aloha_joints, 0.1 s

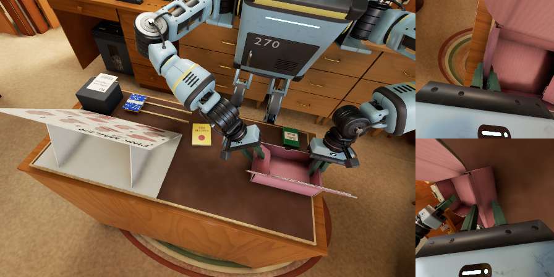R joints 113 30 -105 95 109 -37 50, 510 -4 63, 0 66 -75, 1 -75 -66, 31. L joints 129 40 -124 114 69 -58 82, 503 201 43, 27 0 -96, 1 -100 0, 9. Torso joints 385. Base. Camera 894 -115 625, -58 -9 -81, -25 97 7
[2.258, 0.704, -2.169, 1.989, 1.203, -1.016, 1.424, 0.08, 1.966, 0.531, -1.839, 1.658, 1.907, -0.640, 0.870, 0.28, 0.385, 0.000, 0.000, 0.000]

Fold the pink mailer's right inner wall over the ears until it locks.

[2.249, 0.702, -2.171, 1.984, 1.199, -1.006, 1.422, 0.06, 1.967, 0.523, -1.850, 1.651, 1.900, -0.646, 0.879, 0.28, 0.384, 0.000, 0.000, 0.000]
